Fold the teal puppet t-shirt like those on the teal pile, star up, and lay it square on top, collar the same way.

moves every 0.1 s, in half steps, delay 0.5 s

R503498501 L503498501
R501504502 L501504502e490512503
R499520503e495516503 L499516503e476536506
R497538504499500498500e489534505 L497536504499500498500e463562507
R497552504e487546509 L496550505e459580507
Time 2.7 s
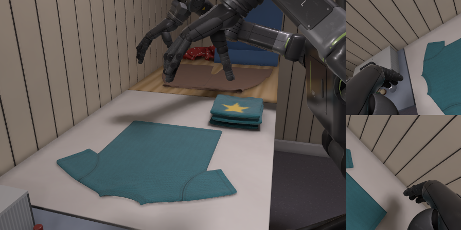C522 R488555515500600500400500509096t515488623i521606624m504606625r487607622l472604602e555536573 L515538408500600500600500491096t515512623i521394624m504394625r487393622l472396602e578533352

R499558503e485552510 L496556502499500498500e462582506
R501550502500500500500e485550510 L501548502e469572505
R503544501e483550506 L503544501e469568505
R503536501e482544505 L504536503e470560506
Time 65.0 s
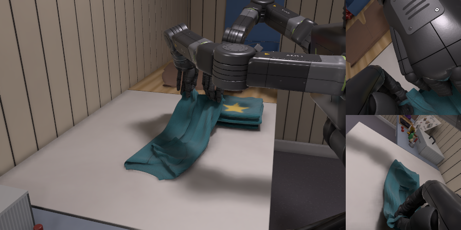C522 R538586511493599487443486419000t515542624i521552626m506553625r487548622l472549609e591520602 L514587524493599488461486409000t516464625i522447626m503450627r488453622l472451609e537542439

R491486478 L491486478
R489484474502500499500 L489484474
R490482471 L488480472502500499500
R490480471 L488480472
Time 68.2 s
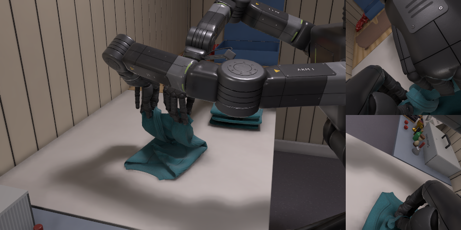C522 R508584455502600502443503418000t515542624i521552626m506553625r487548622l472549609e553514545 L483584469501600503461503408000t516463625i522447626m503450627r488453622l472451609e536546410

R490530480e488544477 L492530479
R493530481e488552486 L493528481
R492528484e490554489 L494528483
R493524486e492546484 L494526488
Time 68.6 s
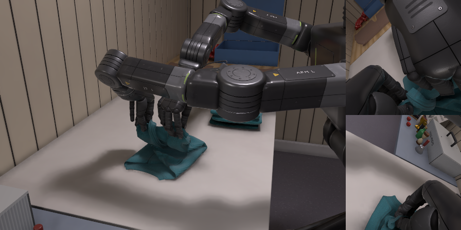C522 R505591449502600503443504418000t515542624i521552626m506553625r487548622l472549609e549521538 L480591463502600503461504408000t516463625i522447626m503450627r488453622l472451609e536548410

R495522489e494544488 L496524488
R497522490e495538487 L497520490
R498516492e497530490 L500516491
R501508497
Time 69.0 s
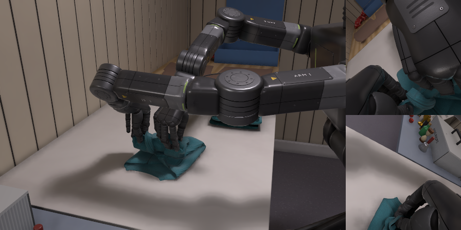C522 R502598445502600504443505418000t515542624i521552626m506553625r487547622l472549609e547529533 L478598459502600504461505408000t516463625i522447627m503450627r488453622l472451609e536551412

R503500501 L504500500
hold
hold
hold
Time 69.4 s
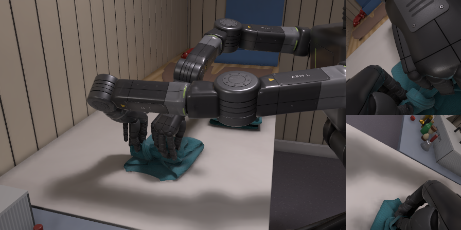C522 R501603442502600504443505418000t515542624i522552626m506553625r487547622l472549609e546537531 L476603456502600504461505408000t516463625i522447627m503450627r488453622l472451609e536553415

hold
R502498504 L505496504
L505496506
R502496504
hold
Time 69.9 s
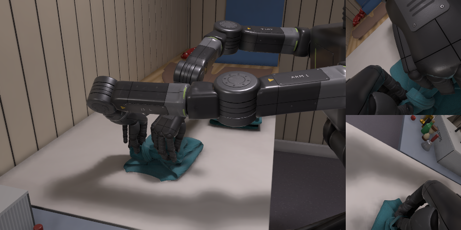C522 R501604442502600504443505418000t515542624i522552626m506553625r487547622l472549609e546539530 L476604455502600504461505408000t516463625i522447627m503450627r488453622l472451609e536553416

hold
hold
R504500498 L507498501
R504500495498498501500e499518498 L507500501498500501500
R507502492496498502500e498526501 L508502498496500502500
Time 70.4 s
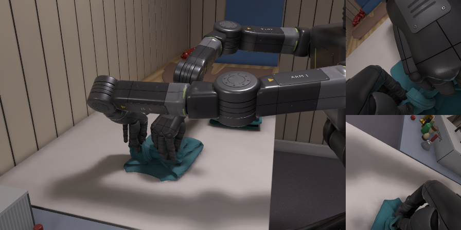C522 R501603442502600504443505418000t515542624i522552626m506553625r487547622l472549609e546539530 L476604456502600504461505408000t516463625i522447627m503450627r488453622l472451609e536553416

R507502492496498502500e498526501 L509502500496500502500
R506502490496498502500e499522498 L509504500496500502500
R505500488495496503500e500522500 L509502500496500502500
R506500490e501522497 L508502498497500504500
R507502492496498502500e501522497 L506500499497500504500
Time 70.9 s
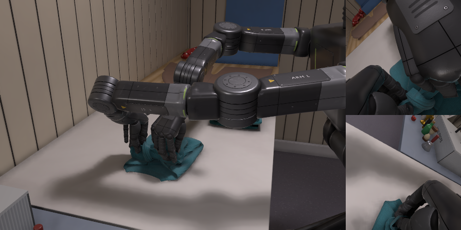C522 R501604441502600503443504418000t515542624i522552626m506553625r487547622l472549609e546540530 L476604456502600503460504408000t516463625i522447627m503450627r488453622l472451609e536554415

hold
hold
hold
Rt507542473i497475486 L504498503t505454473
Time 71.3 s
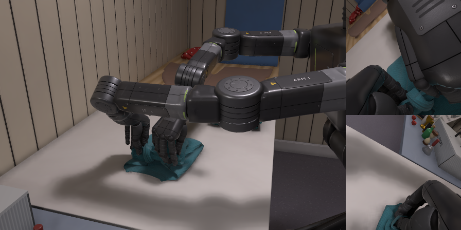C522 R502604439500600500445501417000t515542624i522552626m506553625r487547622l472549609e546544530 L477605455501600501460501408000t516463625i522447627m503450627r488453622l472451609e537554411

Rt504529484i498486493m499497497r499507501l498507501 Lt503467484i498518492m502506494r499493501l498493501
Rt501498497i500510500m498513500r499517501l498518502 Lt500497497i499493500m501484501r499482501l498482502
Rt500475501i500525501m499519501r499526501l499525501 Lt500518500i501480500m501479499r499472501l500475501
Rt501470501i501520499m500518501r500524500l502523499 Lt501524500i505477499m500476499r500479500l502477499
Ri500517499m500515501r501514498 Lt500524500i503481498m500485498r501490499
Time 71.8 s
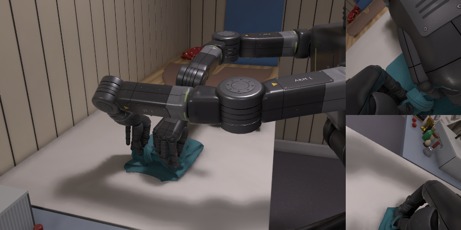C522 R502605438500600500445499416000t515542624i522552626m506553625r487547622l472549609e546547530 L478606455499600500460500408000t516463625i522447626m503450627r488453622l472451609e537555410

Rt500491500i500506499m500508500r501506498l502507498 Lt500510500i501492499m500492499r501494499l501493498
Rr501502499l501503499 Lt500502500
Li499501500
hold
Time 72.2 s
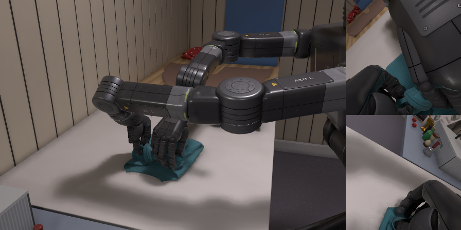C522 R502605438500600500445500416022t515531624i521568627m504568625r486568623l470570611e546547530 L478606455499600500460500408021t515470624i520434627m504433627r486431623l471430611e537555410

hold
hold
L504496500
R501494502498500501500 L504494500496500502500
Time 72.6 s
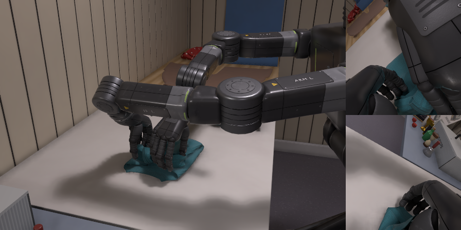C522 R502605438500600500445499416048t515515624i521578625m504578625r487578621l473580609e546547530 L478606455499600500460500408049t515485624i522422625m504422625r487422622l472420609e537555410

R499492503495500503500e499514507 L504492500495500503500
R499488503493500504500e500516513 L506488499493500504500
R500488504493500504500 L506486499493500504500
R500486504491500505500 L507484501491500505500
R500486504489500505500 L507484501491500505500
R501484506489500505500 L510482502491500505500
